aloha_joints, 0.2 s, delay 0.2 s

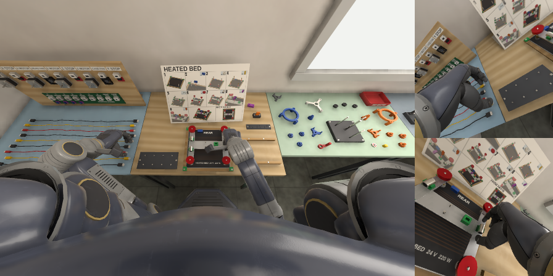R joints -7 -13 -20 116 -21 -66 26, 383 -90 65, 6 1 -100, 100 1 6, 24, tips 15 20 124, 15 74 126, 7 44 72, -10 40 64, -22 40 57. L joints 31 -3 17 129 28 -98 -37, 324 341 151, 0 0 -100, -100 1 0, 44, tips 15 -17 124, 24 -76 126, 6 -76 125, -10 -40 66, -22 -39 60. Torso joints 664. Base. Head 0 63. Camera 95 1 685, 45 0 -89, 0 -100 0
[0.538, -0.057, 0.302, 2.253, 0.489, -1.710, -0.652, 0.46, 0.015, -0.017, 0.124, 0.024, -0.076, 0.126, 0.006, -0.076, 0.125, -0.010, -0.040, 0.066, -0.022, -0.039, 0.060, -0.115, -0.231, -0.343, 2.020, -0.367, -1.153, 0.446, 0.25, 0.015, 0.020, 0.124, 0.015, 0.074, 0.126, 0.007, 0.044, 0.072, -0.010, 0.040, 0.064, -0.022, 0.040, 0.057, 0.664, 0.000, 0.000, 0.000, -0.001, 1.098]

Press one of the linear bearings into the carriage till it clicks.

[0.538, -0.057, 0.302, 2.253, 0.489, -1.710, -0.652, 0.45, 0.015, -0.018, 0.124, 0.024, -0.076, 0.125, 0.006, -0.076, 0.125, -0.010, -0.040, 0.066, -0.021, -0.039, 0.060, -0.116, -0.225, -0.346, 2.032, -0.366, -1.171, 0.445, 0.24, 0.015, 0.020, 0.124, 0.015, 0.074, 0.126, 0.007, 0.043, 0.074, -0.010, 0.040, 0.066, -0.021, 0.040, 0.059, 0.664, 0.000, 0.000, 0.000, 0.000, 1.096]
